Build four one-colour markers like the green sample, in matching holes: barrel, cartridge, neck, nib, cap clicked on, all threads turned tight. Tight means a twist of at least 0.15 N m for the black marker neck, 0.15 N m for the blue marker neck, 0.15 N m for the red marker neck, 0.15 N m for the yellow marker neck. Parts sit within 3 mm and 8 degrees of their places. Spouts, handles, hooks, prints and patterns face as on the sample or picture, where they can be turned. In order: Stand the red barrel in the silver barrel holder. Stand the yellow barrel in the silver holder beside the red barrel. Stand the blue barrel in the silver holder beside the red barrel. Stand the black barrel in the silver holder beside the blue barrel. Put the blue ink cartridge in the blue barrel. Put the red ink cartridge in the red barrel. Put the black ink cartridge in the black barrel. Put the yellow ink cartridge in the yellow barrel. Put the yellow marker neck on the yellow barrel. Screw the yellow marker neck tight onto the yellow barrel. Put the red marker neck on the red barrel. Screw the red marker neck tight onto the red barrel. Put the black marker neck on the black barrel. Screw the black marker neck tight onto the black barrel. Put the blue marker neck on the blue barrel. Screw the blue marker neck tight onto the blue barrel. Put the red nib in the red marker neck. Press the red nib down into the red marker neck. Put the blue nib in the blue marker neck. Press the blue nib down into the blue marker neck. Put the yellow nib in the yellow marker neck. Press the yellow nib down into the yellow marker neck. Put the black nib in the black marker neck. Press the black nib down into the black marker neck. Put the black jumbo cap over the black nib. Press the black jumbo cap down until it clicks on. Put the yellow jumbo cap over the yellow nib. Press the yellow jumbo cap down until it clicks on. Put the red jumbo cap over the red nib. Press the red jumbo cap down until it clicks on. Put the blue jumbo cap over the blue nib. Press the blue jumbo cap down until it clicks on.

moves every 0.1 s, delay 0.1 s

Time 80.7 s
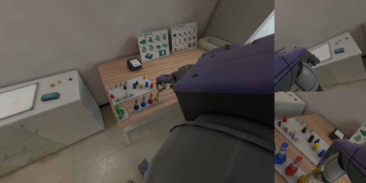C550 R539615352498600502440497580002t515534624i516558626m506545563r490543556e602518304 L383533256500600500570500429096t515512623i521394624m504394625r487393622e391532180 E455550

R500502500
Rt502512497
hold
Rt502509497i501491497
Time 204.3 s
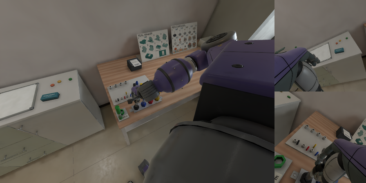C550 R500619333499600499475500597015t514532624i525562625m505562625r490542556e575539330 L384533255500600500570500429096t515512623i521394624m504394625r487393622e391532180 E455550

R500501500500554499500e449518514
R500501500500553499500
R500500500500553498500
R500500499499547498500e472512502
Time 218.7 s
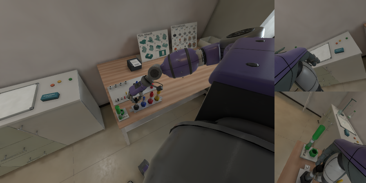C550 R500620333501600500402501481015t515531624i523561625m505562624r490540560e584534324 L383533256500600500570500429096t515512623i521394624m504394625r487393622e391532180 E455550

R500500499500525500500r500501498
R500500500500525500500
R500500501500526500500t504528489i498484494m501487495r500501498
R500500501500530500500t503521493i499487496m501491496r500501498
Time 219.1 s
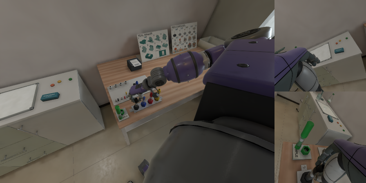C550 R500620333501600500403501524015t514531624i523561625m505562624r490541557e587534322 L384533256500600500570500429096t515512623i521394624m504394625r487393622e391532180 E455550

R500500501501533500500m500490496
R499500501501534500500t505523492m499489495r500501499
R499500501500535501500t506522493i497489496e483506512
R500500501500535501500t507522492
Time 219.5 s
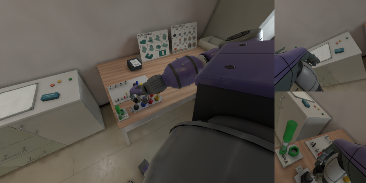C550 R500620332500600500425501567015t511531624i524559625m506563625r490543556e585536324 L384533256500600500570500429096t515512623i521394624m504394625r487393622e391532180 E455550

R500500501500534500500t509524492i497489496m500488495
R501500501500534499500t512527490i498488496m500486494e469508517
R502500502500533499500t513530488i498488495m499484492
R501500501501525499500t513531487i497487495m498482492
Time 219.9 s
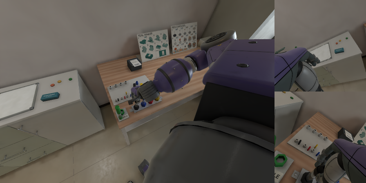C550 R499620333500600500467500595015t510531624i524558625m507564625r490543555e574539331 L384533256500600500570500429096t515512623i521394624m504394625r487393622e391532180 E455550

R501500500501518499500
R501500501500513500500t513531487
R501500501500511500500
R502500500500511499500
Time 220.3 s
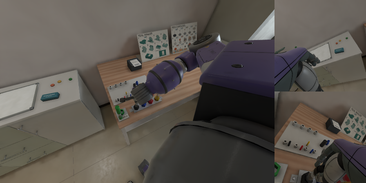C550 R499620333499600500493500600014t510531624i524558625m504563625r490543555e566542334 L383533256500600500570500429096t515512623i521394624m504394625r487393622e391532180 E455550

R501500501500512499500
R501500501500512500500
R502500500500512500500t514531487i497486494
R502500500500512500500e489501503
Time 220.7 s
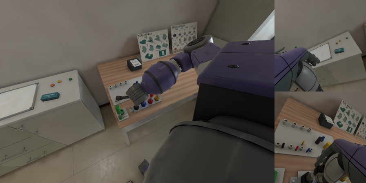C550 R499620333500600501508499600014t511531624i524558625m504563625r490543555e562544335 L383533256500600500570500429096t515512623i521394624m504394625r487393622e391532180 E455550

R500500500500496500500
hold
hold
hold
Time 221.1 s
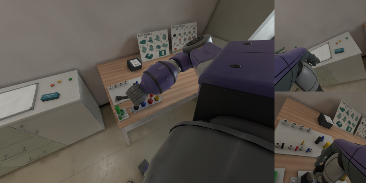C550 R499620333499600501508499600014t514531624i525558625m504562625r490543555e560544336 L383533256500600500570500429096t515512623i521394624m504394625r487393622e391532180 E455550

hold
hold
hold
R501500501500504500500
R501500500500507500500
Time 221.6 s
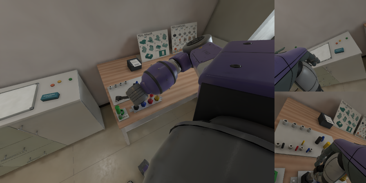C550 R499620333499600501508499600014t514531624i525558625m504562625r490543555e561543336 L383533256500600500570500429096t515512623i521394624m504394625r487393622e391532180 E455550

R501500500500508500500
R501500500500508500500
hold
hold
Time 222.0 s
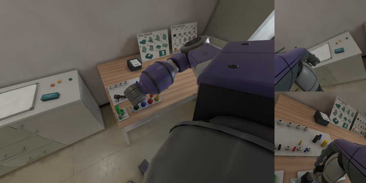C550 R499620333499600501518499598014t514531624i525558625m504562625r490543555e559545336 L383533256500600500570500429096t515512623i521394624m504394625r487393622e391532180 E455550

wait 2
Rt512531486i496485493
Rt511528488i496486494m501485492
R501500500500500500500t505513496i498494498m501493497
R501500501499498499500t500499500i500501500m499500500
R502500501499494499500t500499500m499501500
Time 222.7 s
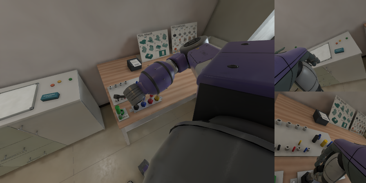C550 R499620333500600501518500598015t514531624i525558625m505563625r490543555e558545336 L383533256500600500570500429096t515512623i521394624m504394625r487393622e391532180 E455550

R502500500500491500500t500499500i500502500m499501500
R501500500500479500500t501499500i500502500m500502500
R501500501500464500500t501497500i500504500m500504500
R501500500500456500500t501492500i500512500m501509500r500498505
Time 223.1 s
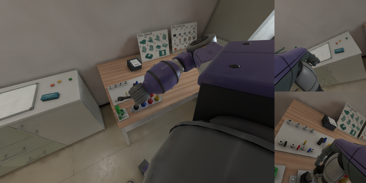C550 R500620333500600500492500600020t514528624i525561625m504565625r490543555e564543335 L383533256500600500570500429096t515512623i521394624m504394625r487393622e391532180 E455550

R500499499500454500500t501494500i499510500m502507500r500497506
R499492500500465501500t501497500m502503500r500497507
R500483500500481501500r500500506
R500475502500489501500
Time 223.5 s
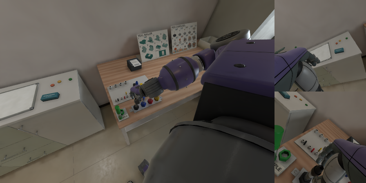C550 R500618333501600500440500580034t515522624i524571625m506572625r490539562e580537327 L383533256500600500570500429096t515512623i521394624m504394625r487393622e391532180 E455550

R500470506500489501500
R500478518499487500500r500500501
R501492533499487500500
R500504545500487500500
